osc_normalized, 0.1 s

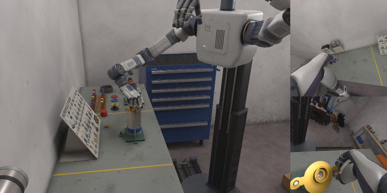R 489 -217 1005, 0 1 -100, -29 96 0, 22, tips 15 28 125, 24 65 125, 6 64 125, -10 40 66, -21 39 60. L 532 192 1496, 0 0 -100, -100 0 0, 96, tips 15 12 123, 21 -106 124, 4 -106 125, -13 -107 122, -28 -104 102. Base. Camera 1175 795 1589, -56 -74 -39, -80 61 -1

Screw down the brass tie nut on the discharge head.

[-0.002, 0.001, -0.002, 0.002, 0.001, -0.180, 0.88, 0.000, 0.000, 0.000, -0.005, 0.008, -0.001, 0.000, 0.000, 0.000, 0.000, 0.000, 0.000, 0.000, 0.000, 0.000, 0.000, 0.000, 0.000, 0.000, 0.000, 0.000, -1.00, 0.000, 0.000, 0.000, 0.000, 0.000, 0.000, 0.000, 0.000, 0.000, 0.000, 0.000, 0.000, 0.000, 0.000, 0.000, 0.000, 0.000, 0.000]
